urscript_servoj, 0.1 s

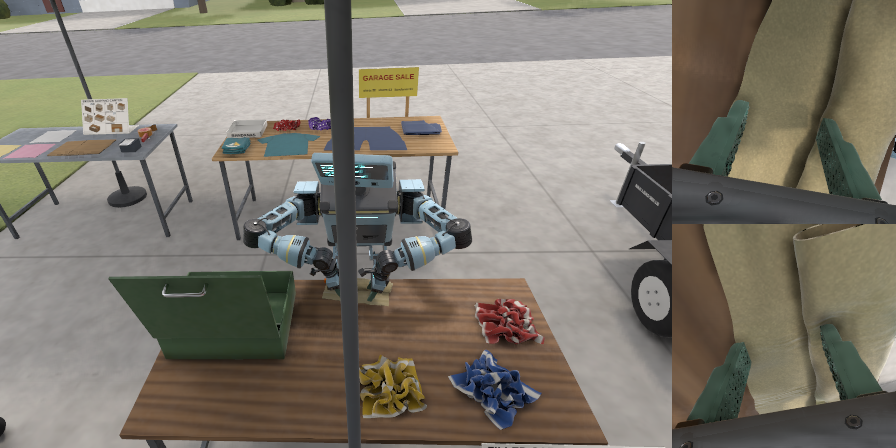R joints 130 38 -106 118 -79 60 -15, 420 -75 31, -11 33 -94, -99 -1 11, 56. L joints 130 32 -106 111 -76 60 -15, 437 46 32, -12 -33 -94, -99 1 13, 55. Torso joints 332. Base. Camera 1729 17 1265, -83 -6 -56, -5 100 -5
servoj([2.2648, 0.6611, -1.8461, 2.0555, -1.3729, 1.0410, -0.2586]) # right
rq_move(125) # right
servoj([2.2642, 0.5522, -1.8425, 1.9431, -1.3235, 1.0431, -0.2675]) # left
rq_move(128) # left
set_torso([0.332])
set_base([0.000, 0.000, 0.0000])

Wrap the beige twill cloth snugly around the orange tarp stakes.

servoj([2.3097, 0.6380, -1.8645, 2.0652, -1.3979, 1.1069, -0.2194]) # right
servoj([2.3155, 0.5321, -1.8659, 1.9543, -1.3474, 1.1108, -0.2203]) # left
